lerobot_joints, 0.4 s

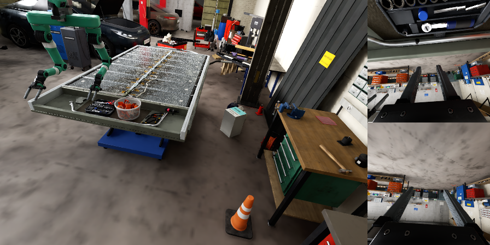R joints 20 -26 125 0 -43 0, 316 -314 238, 78 -28 -56, 34 94 0, 80. L joints -18 -42 115 13 -22 -16, 204 109 154, 70 -33 -63, 42 91 0, 40. Torso joints 523. Base. Camera 1944 532 1064, -79 24 -56, 23 97 9
{"right_j1.pos": 19.8, "right_j2.pos": -26.1, "right_j3.pos": 125.1, "right_j4.pos": -0.2, "right_j5.pos": -43.1, "right_j6.pos": 0.3, "right_grip.pos": 100, "left_j1.pos": -18.4, "left_j2.pos": -42.3, "left_j3.pos": 114.7, "left_j4.pos": 13.2, "left_j5.pos": -22.3, "left_j6.pos": -16.1, "left_grip.pos": 50, "t1.pos": 523.0, "forward.pos": 0.0, "left.pos": 0.0, "turn_left.pos": 0.0}

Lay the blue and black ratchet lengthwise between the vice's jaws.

{"right_j1.pos": 19.8, "right_j2.pos": -26.1, "right_j3.pos": 124.9, "right_j4.pos": -0.2, "right_j5.pos": -42.9, "right_j6.pos": 0.3, "right_grip.pos": 100, "left_j1.pos": -10.7, "left_j2.pos": -41.6, "left_j3.pos": 106.3, "left_j4.pos": 32.5, "left_j5.pos": -20.2, "left_j6.pos": -40.8, "left_grip.pos": 50, "t1.pos": 523.7, "forward.pos": 0.1, "left.pos": 0.0, "turn_left.pos": 0.0}
